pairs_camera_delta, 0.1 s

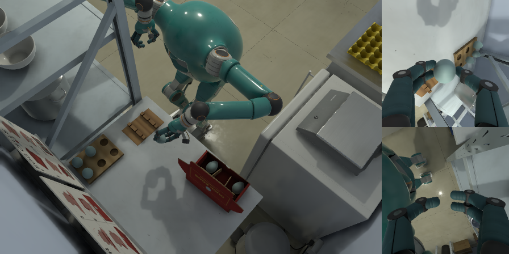R -209 -382 1503, -10 50 86, -88 37 -31, 18, tips 0 -18 130, 12 16 130, -12 17 130. L -125 47 1372, -68 46 57, -65 -1 -76, 36, tips 0 27 145, 12 -25 146, -12 -28 147. Base. Camera 1376, 4 -45 -89

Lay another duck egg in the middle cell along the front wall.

R: position x=+0 y=+0 z=+0 grip=+1 thumb thumb_x=+0 thumb_y=+0 thumb_z=+0 index index_x=+0 index_y=+0 index_z=+0 middle middle_x=+0 middle_y=+0 middle_z=+0 | L: position x=+51 y=+8 z=-3 rotation rx=+13.4 ry=-9.7 rz=-16.7 grip=-15 thumb thumb_x=+0 thumb_y=-10 thumb_z=-3 index index_x=+0 index_y=+8 index_z=-2 middle middle_x=+0 middle_y=+9 middle_z=-2 | base forward=+0 left=+0 turn_left=+0.0
